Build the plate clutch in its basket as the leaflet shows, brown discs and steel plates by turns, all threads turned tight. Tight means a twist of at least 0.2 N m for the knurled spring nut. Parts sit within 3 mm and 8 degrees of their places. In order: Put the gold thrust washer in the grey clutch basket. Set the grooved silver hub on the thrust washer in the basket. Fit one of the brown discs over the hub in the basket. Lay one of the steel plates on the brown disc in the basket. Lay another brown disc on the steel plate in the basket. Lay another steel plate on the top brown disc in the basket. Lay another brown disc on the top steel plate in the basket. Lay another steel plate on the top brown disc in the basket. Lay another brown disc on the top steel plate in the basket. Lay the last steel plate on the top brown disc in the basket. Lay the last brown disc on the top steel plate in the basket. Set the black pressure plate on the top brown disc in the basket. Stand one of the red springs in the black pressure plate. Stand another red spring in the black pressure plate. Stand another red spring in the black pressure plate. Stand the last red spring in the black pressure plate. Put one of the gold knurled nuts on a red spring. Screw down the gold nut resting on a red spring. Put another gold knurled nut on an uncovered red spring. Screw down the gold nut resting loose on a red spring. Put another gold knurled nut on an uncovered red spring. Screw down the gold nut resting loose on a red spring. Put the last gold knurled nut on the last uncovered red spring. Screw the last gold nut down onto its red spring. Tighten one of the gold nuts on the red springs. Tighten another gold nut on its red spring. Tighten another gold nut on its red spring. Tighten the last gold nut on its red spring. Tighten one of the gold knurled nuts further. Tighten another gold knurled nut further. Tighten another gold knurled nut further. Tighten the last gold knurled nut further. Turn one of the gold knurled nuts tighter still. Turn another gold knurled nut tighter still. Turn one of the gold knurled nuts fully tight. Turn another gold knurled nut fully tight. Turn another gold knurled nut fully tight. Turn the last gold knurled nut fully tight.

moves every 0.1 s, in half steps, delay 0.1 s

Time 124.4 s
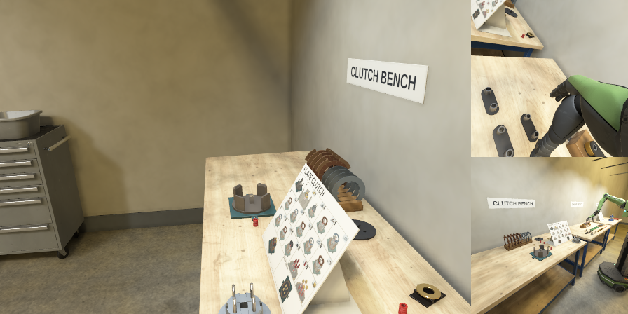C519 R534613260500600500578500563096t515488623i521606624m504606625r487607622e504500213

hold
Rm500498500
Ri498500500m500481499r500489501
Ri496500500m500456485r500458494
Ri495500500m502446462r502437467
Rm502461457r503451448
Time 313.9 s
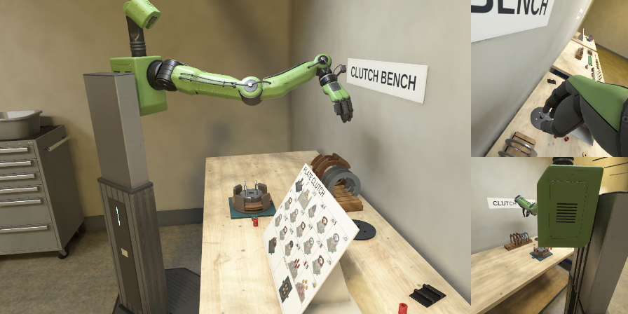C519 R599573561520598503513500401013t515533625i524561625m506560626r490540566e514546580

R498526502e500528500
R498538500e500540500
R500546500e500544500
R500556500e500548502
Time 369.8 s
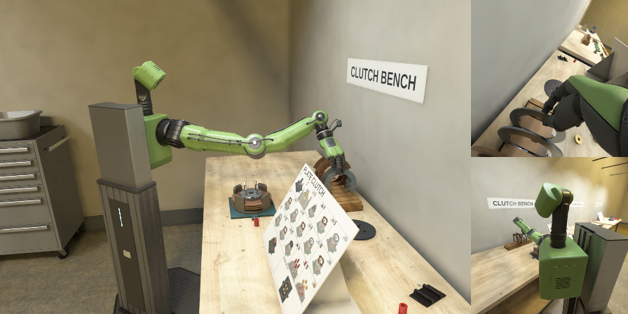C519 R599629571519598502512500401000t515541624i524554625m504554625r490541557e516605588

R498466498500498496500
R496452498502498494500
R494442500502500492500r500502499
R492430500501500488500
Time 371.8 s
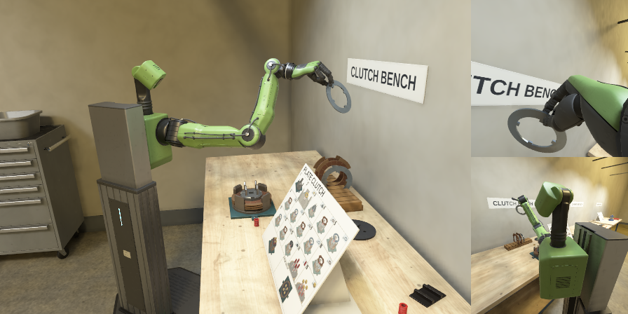C519 R586540578575564485547431445000t514542624i523554625m503553625r490544556e512590573

R477412559444478466500
R473416563444480464500
R469420567444482462500e502506504
R467426572446484460500
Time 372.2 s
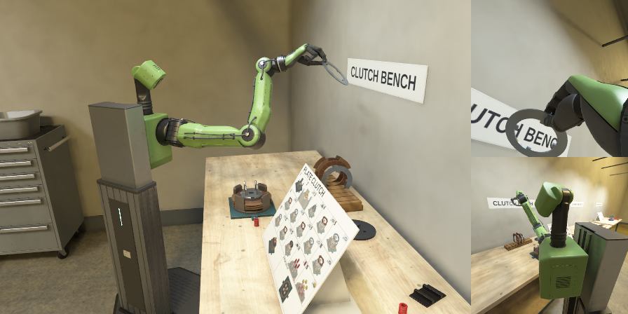C519 R582520590590537478534407485000t512542624i519555625m504553625r490544556e512590573

R463430574446486458500
R459436578448488456500
R456442582448490454500
R454450584450492452500
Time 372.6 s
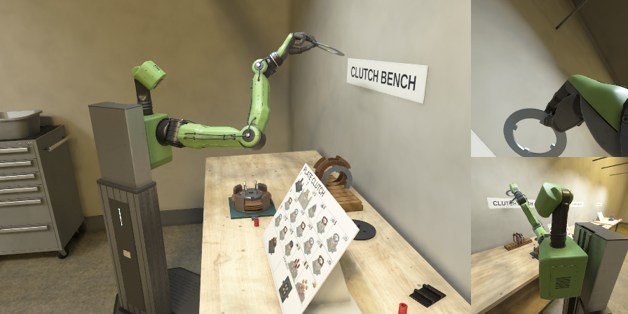C519 R575505605598501479506403525000t512542624i519555625m504553625r490544556e512591574

R452458586452494450500
R450470588456494450500
R448482588458494448500
R448494588458494446500t502528486i501483492m501485491
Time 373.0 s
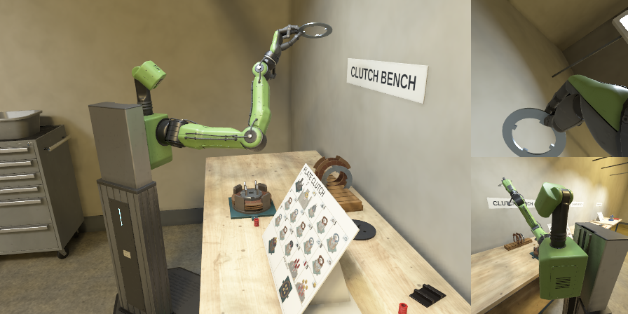C519 R565495623592462490473421556000t512542624i519555625m504554625r490544556e514594578

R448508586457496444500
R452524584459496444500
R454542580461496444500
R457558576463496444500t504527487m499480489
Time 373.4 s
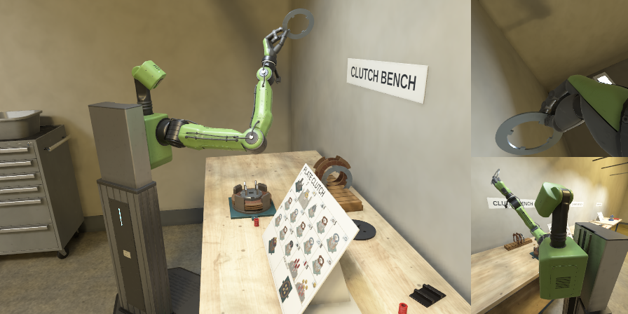C519 R553495642570429509447457573000t511543623i528550624m505557627r490544556e514597579

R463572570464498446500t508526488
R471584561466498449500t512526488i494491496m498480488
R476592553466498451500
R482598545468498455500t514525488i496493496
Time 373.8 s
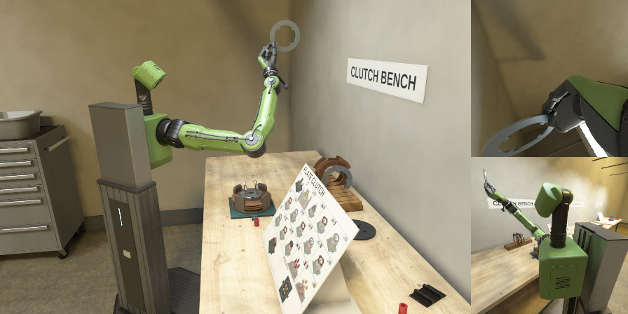C519 R544508658538413531437500578000t506545622i524546622m508557627r490544556e514600577

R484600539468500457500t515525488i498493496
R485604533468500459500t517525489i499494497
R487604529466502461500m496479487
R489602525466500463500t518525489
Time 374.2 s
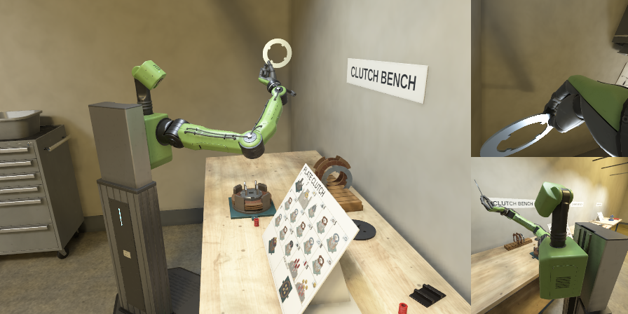C519 R539530667510415551443537573000t506545622i522548623m509557627r490544556e511598572

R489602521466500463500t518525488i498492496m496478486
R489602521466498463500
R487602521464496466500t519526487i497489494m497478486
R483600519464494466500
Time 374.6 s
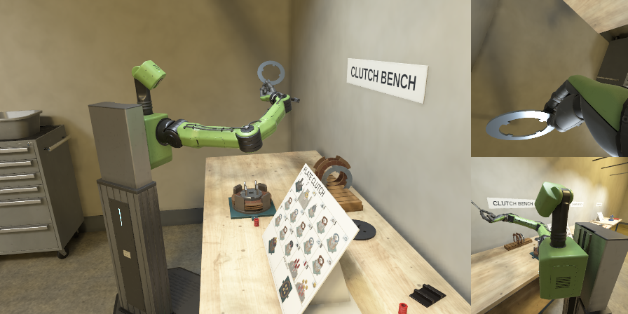C519 R536553673489429570457567561000t508544623i522551624m508557627r490544556e509589567

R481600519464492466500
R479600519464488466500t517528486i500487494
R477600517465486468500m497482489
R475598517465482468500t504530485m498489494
